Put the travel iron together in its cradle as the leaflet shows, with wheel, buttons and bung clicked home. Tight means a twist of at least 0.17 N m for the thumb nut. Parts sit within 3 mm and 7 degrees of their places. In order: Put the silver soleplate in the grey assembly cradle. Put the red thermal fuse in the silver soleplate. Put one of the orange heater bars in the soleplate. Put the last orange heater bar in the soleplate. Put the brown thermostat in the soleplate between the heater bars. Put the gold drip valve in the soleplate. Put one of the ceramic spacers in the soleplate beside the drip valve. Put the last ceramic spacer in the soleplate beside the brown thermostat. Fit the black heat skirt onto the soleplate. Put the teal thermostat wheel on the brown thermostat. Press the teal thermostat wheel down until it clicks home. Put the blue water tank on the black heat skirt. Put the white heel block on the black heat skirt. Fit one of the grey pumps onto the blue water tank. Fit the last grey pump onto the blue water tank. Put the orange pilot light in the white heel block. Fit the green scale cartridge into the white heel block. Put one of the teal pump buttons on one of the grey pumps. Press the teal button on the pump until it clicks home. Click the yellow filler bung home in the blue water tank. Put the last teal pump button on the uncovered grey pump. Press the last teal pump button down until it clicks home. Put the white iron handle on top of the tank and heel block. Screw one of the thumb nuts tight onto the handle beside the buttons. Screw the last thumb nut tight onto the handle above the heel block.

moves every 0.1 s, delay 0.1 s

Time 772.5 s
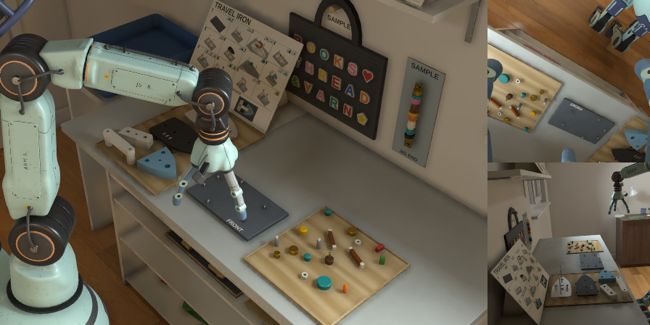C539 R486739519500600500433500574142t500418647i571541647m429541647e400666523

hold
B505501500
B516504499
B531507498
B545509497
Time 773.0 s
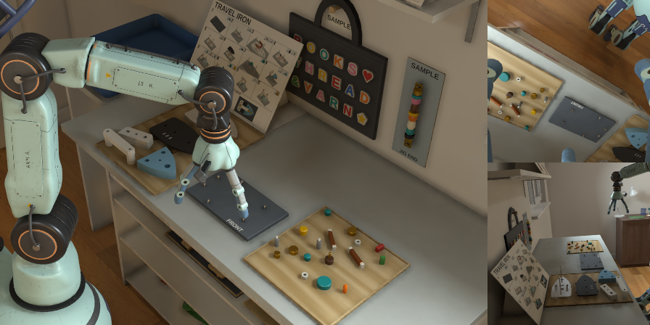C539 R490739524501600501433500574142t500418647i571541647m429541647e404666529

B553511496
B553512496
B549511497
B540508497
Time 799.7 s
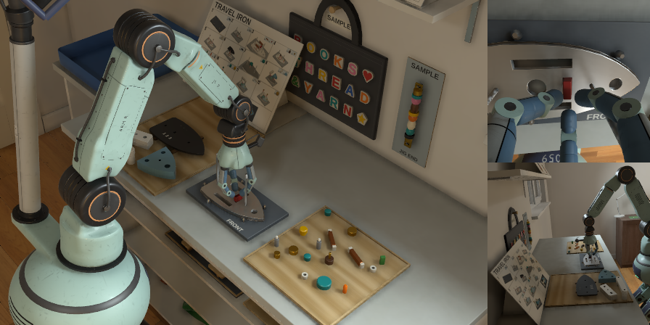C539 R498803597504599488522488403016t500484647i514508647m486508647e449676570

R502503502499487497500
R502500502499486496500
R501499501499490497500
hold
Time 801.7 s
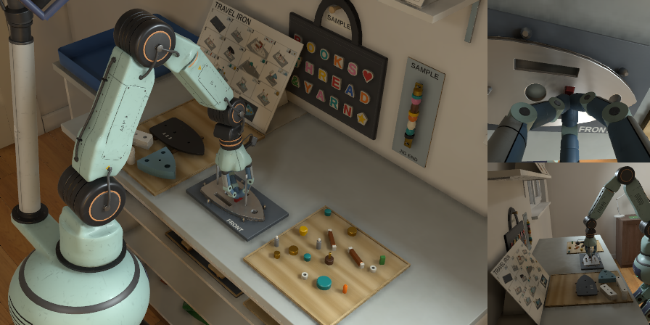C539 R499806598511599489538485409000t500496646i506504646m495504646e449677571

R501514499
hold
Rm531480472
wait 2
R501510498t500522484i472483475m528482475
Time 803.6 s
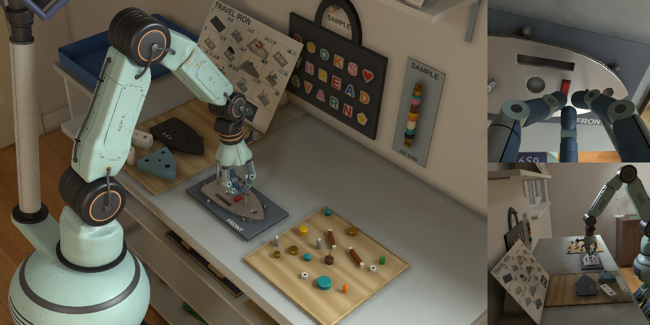C539 R499801598511599489538485409002t500492647i508505647m492504647e447675569

hold
R500502500t500504498i496498498m505497497
R500505500t500506497i494496497m507496496
R501507499
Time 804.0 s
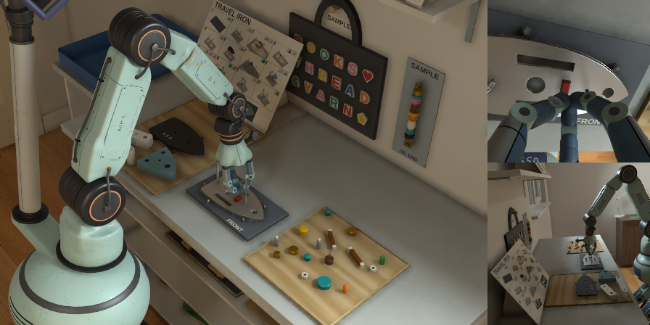C539 R499802598511599488538485409000t500493648i507504647m494504648e447675569

R501508499t500506497i493496496m507495496
R500508499
R500508500
R501507500
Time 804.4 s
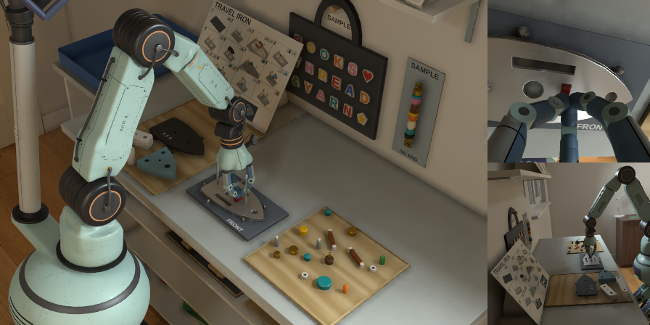C539 R499806597511599488538485409000t500494647i507504647m494504648e449676571

R501507499i494496497
R501511499t500514492i483490488m518489488
R501515499t500523485i472483477m529483477
R501517498t500527482i468481471m532480471
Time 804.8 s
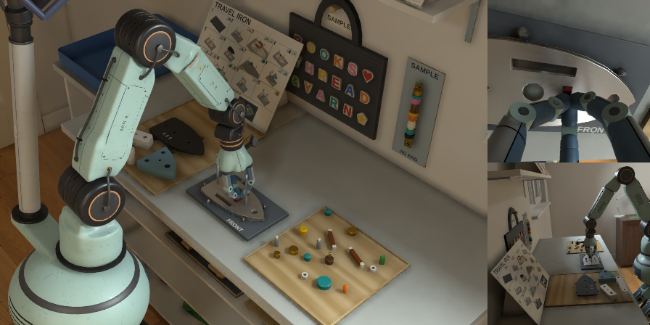C539 R499806598511599489538486409000t500496646i506505647m496505646e450677571

R501518498i468480470m532479471
R500518498
R501518498
Rm531478472
hold
Rt500523484i468479471m530479473
R501514498t500516489i476483479m523483481
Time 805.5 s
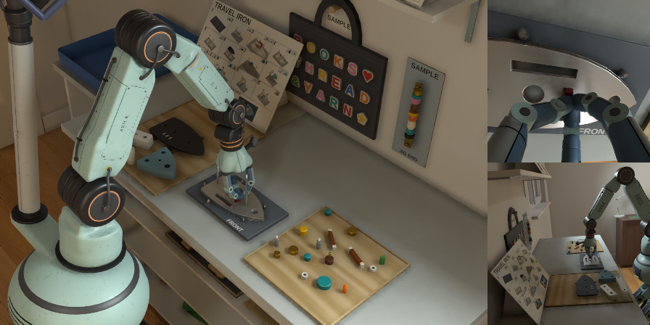C539 R499806598511599489538485409000t500498645i506506647m496506646e450677572

R501509498t500501497i492493492m506493494
R500504498t500490501i504500498m493500500
R500499499t500489502i505502500m492501501
R499492500
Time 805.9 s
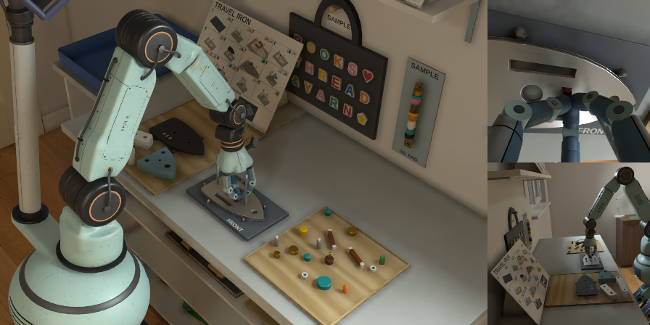C539 R499806597511599488538485409004t500491645i509506646m492506645e450677571

R499487501t500493502
R500490500t500498501
hold
Rt500501500
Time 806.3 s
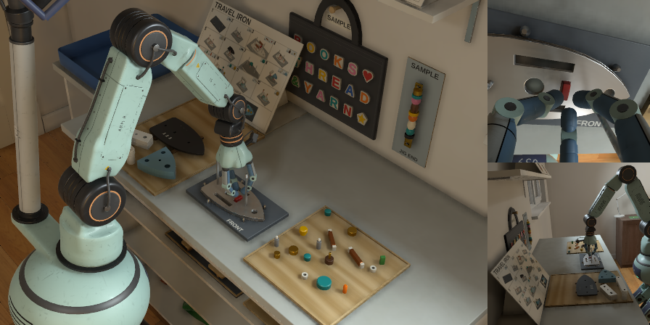C539 R499803597511599489538485409012t500485647i512507647m489507646e447675569

hold
R500498500t500495500i506503500m494503500
R500490500t500493500i507504500m492504500
R500479500
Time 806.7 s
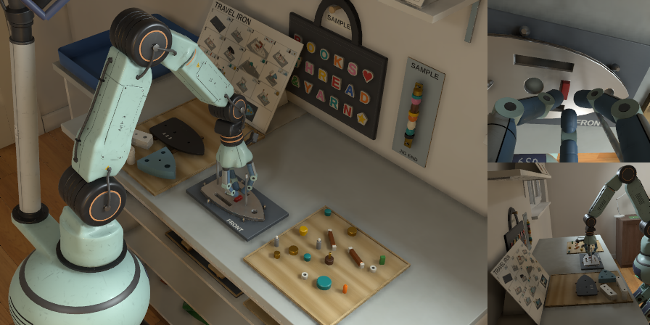C539 R499799597511599489538485409023t500480647i516510646m483509646e446674569

R500461500
R502448499
R509451494500498500500i501500500
R518466488500496501500
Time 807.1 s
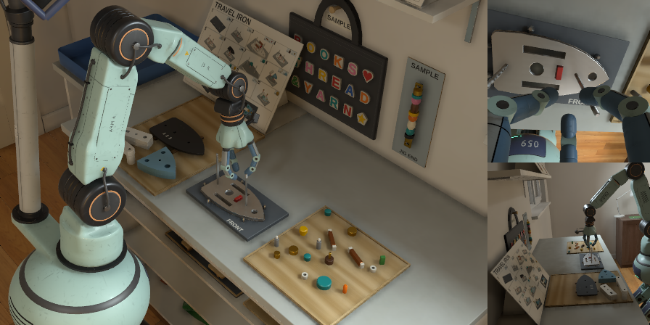C539 R500782596511599489539486409027t500479647i518511647m481511646e437670561

R533487478500494503500
R545507469501492503500
R551518464501490503500
R552521463501490503500
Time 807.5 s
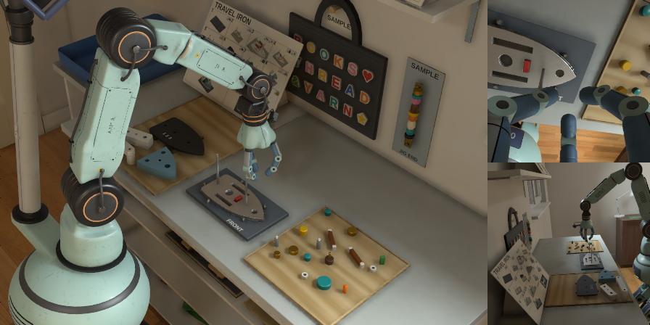C539 R520782582507599492552490415027t500479647i519511647m481511646e445672561

R553522462501490502500
R553523462501489502500
R552523463502489502500
R553523463502490502500
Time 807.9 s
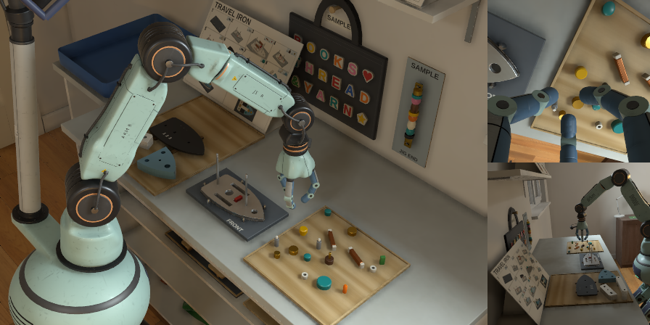C539 R540790568504600496564494423027t500479647i519511647m481511646e465681559

R554523462502490501500
R552523463502490501500
R549523465501490501500
R544523469501491501500
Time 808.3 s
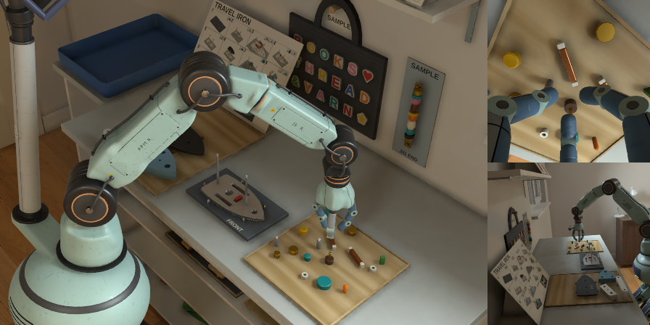C539 R565801550501600499576499435027t500479647i519511647m481511646e485697553

R531519479501494500500
R517513489501496500500
R507506496
R502502499
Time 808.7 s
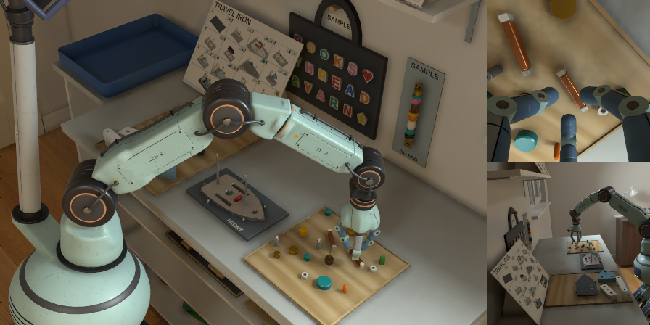C539 R571806545500600501579501439027t500479647i519511647m481511646e493707549

hold
hold
R500505501
R500511501
R500513501
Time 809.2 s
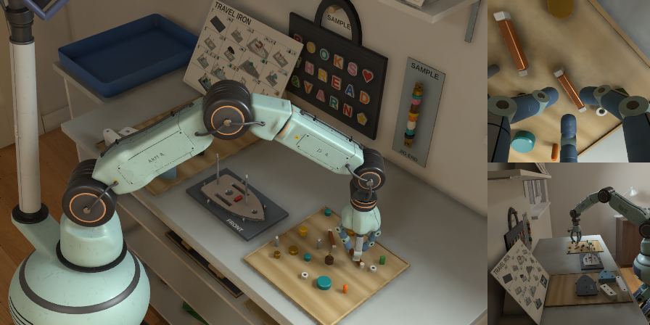C539 R571807545500600500579500439027t500479647i519511647m481511646e493707549

R500512500
R500508500500501499500
hold
hold
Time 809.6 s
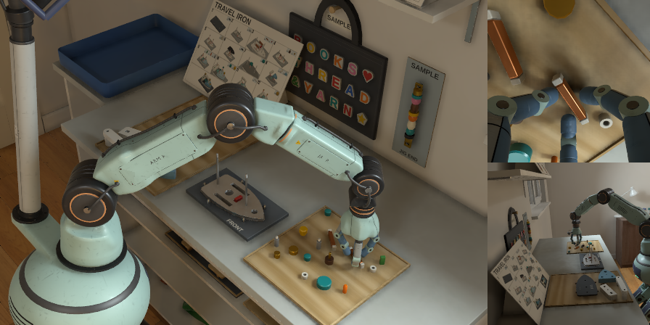C539 R572811545501600500578500438027t500479647i519511647m481511646e494708549

hold
Rt500506500i496498500m505498500
Rm508496500
Rt500506500i496498500m504498500
Rt500504500i495497500m504497500
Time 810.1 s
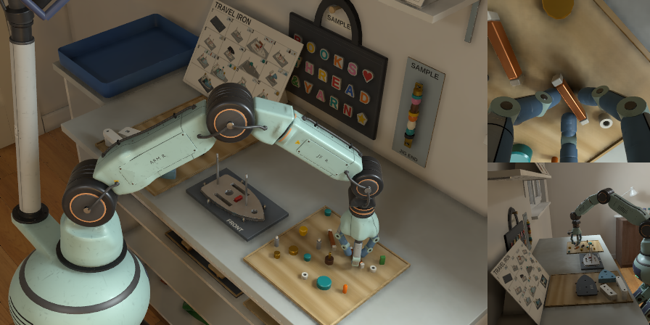C539 R572811545501600500578499438018t500484647i516509647m485509647e494708549

Rt500501500i499499500m501499500
Rt500504498i495497498m505497498
Rt500507496i492495495m509496495
Rm508496496
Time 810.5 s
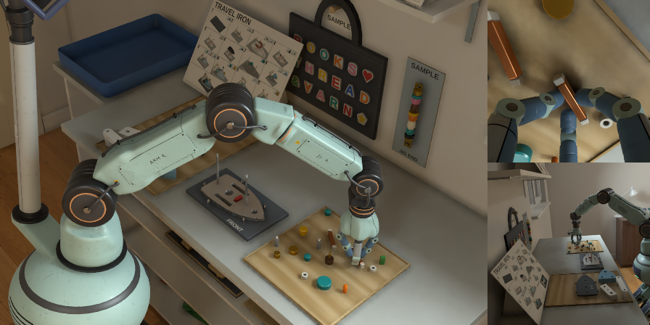C539 R572811545501600500578499438011t500488646i514508647m489505645e494708549

Rt500505498i491495495
Ri491494495m504500499
Rm504502500
Ri492494496
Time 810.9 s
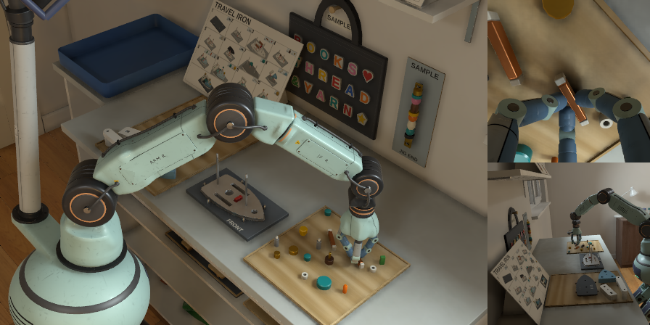C539 R572811545501600500578499438009t500489645i514508646m491503645e494708549

Rm504502499
R499499501
R495495503500499500500
R490490508499498500500
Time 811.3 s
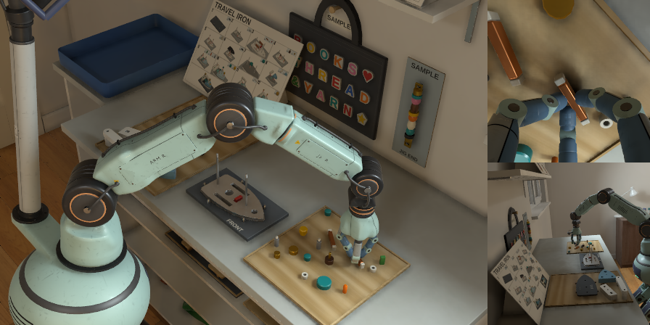C539 R571811546501600500579499438009t500489645i514508647m491504645e493707549

R479484518499496500500i491493495m504503499
R467480528500495501500
R459479535500494501500
R455480539499493501500
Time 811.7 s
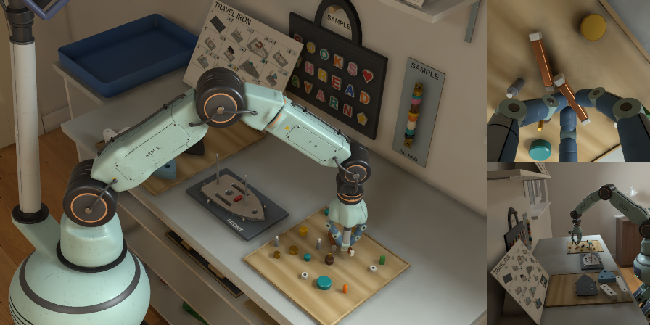C539 R558803557501600500583499444009t500490645i514508647m491505645e483695555

R453481540499493501500
R453481540499493501500
R453481539500492501500
R452481540500492501500
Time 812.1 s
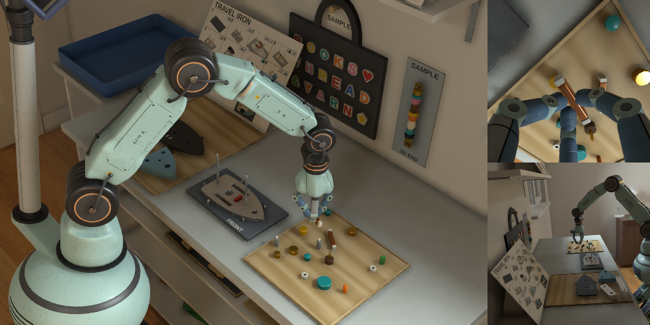C539 R541796572501600498588498452009t500490645i514508647m491505645e467683562

R452481540500493502500
R453481540500493502500t501502499i491492494m503504499
R453481540499493502500
R454482540499493501500t500503499i491495496m504498498
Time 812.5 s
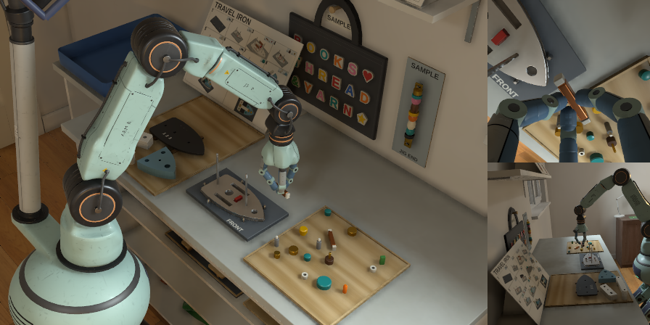C539 R520788589500600498593499462009t500489645i514508646m491505645e452675564

R457487538500493501500
R461495534500493502500
R472514524
R483532514500498501500
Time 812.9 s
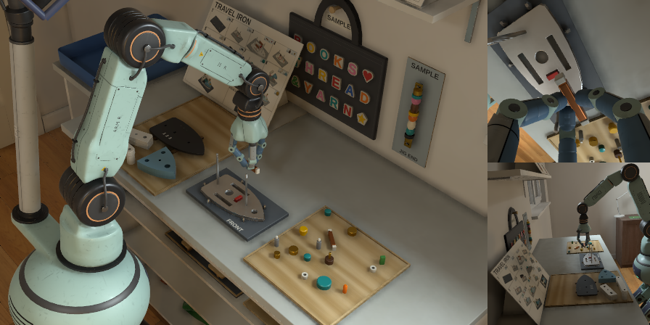C539 R501786606500600496596499472008t500489645i514508647m491503644e445673566

R493543507
R498545502
R500534500t500504498i492494495m505501498
R499520499501500500500
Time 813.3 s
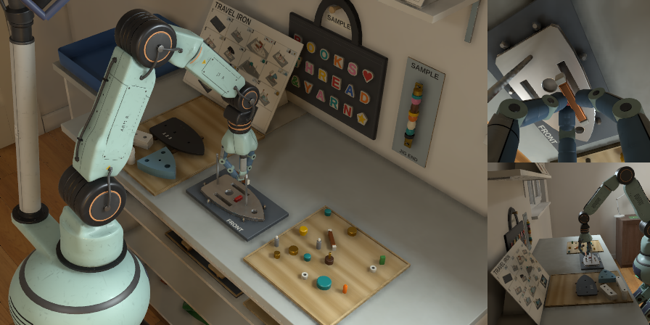C539 R499802607499600496596500473008t500490645i514508647m491503644e452678573

R499508500
hold
hold
hold
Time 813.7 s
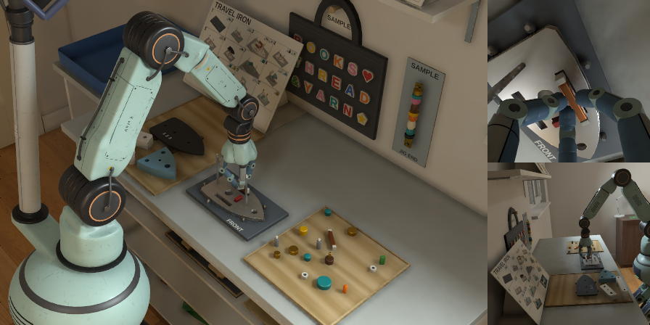C539 R499806608499600497596500473008t500490645i514508646m492503644e453679574

R500501499501500500500
R500502498503500499500i492493496m505502499
R500503498
R499503499
R500502500
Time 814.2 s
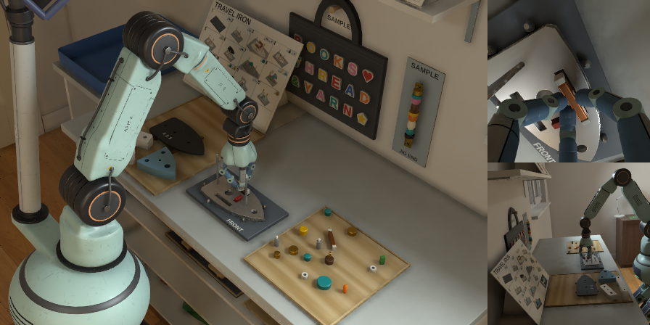C539 R499807607500600499596500473008t500490645i515508647m492504644e453679573

R500501500i490495495m503499498
hold
R501500501
hold
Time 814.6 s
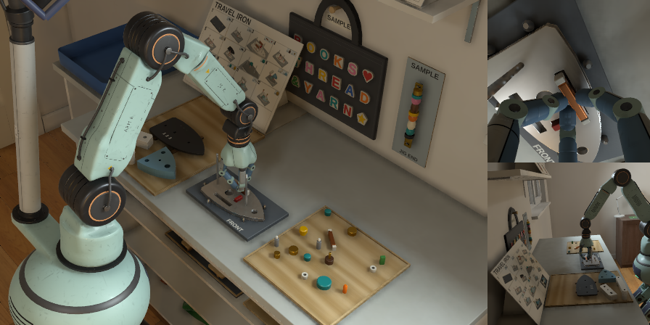C539 R499807607500600499596500473007t500490645i514508647m492503644e454679573

hold
hold
R500501500
hold
R500501500i492494495m504501498
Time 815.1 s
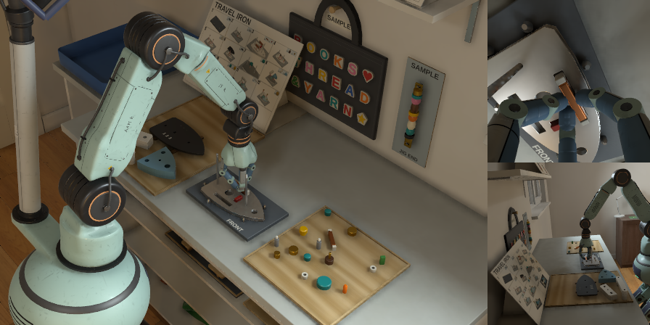C539 R499807607500600499596500473007t500490645i514508647m492503644e454679573

R500501500
hold
hold
hold
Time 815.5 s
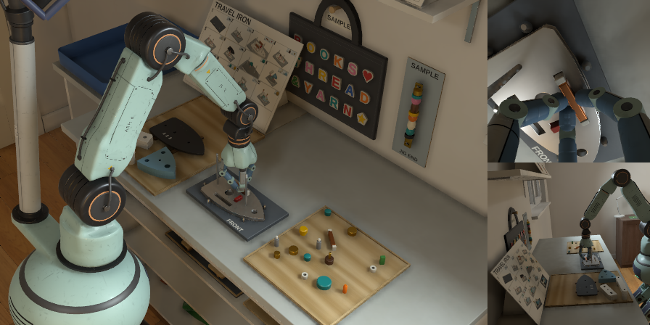C539 R499808607500600499596500473007t500490645i514508646m492503644e454679574

Rt500501499i496497498m502500499
Rt500499500i499500500m500500501
Rt500498500i502501500m498501500
hold
hold
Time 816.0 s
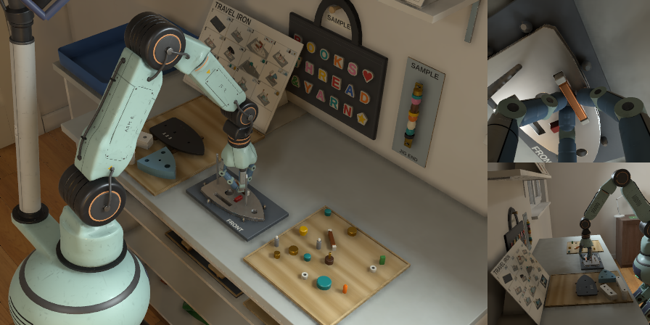C539 R499808607500600499596500473011t500488645i516509647m490503644e454679574

Ri499499500
Ri498499500
hold
hold
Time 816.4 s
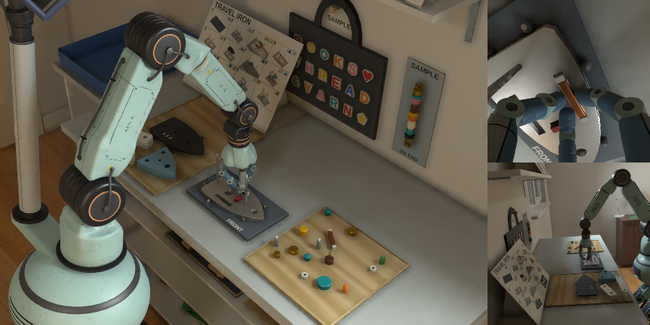C539 R499808607500600499596500473011t500488645i515509647m490504644e454679574

R500492500t500492501i504502500m494504501
R500480500t500491501m493506502
R500464500m493506502
R501451500500499500500t500496501m496504502
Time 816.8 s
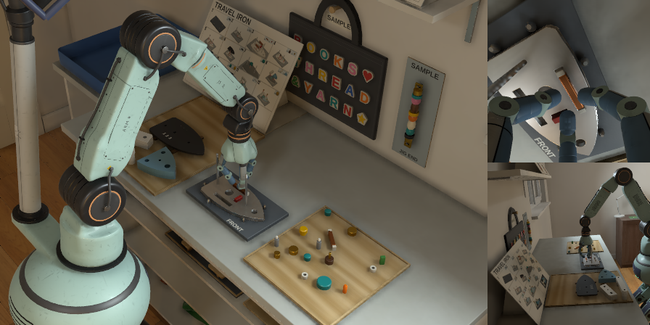C539 R499799607500600500596500473023t500480646i518510646m484509645e449676570

R502446499500498500500m497502501
R504450497500495501500
R511466492500488501500
R518483487500480500500
